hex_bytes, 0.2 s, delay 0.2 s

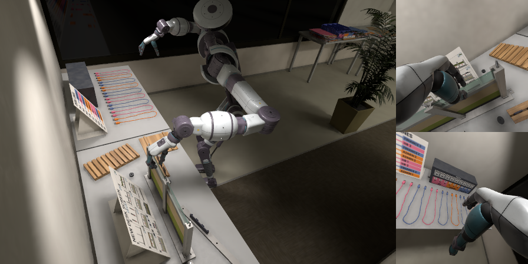R -348 799 2010, 0 100 0, -100 0 -5, 119, tips 21 -14 152, 30 130 154, 6 130 154. L -133 896 845, -4 100 1, 89 3 45, 12, tips 21 -42 154, 30 -74 155, 6 -74 154. Base. Camera 1150, 5 63 78, 100 -8 0

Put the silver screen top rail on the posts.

8008008008008008000008008008008008008008008008009B97097227EC7FB998E73800800800800800800800800800800800800
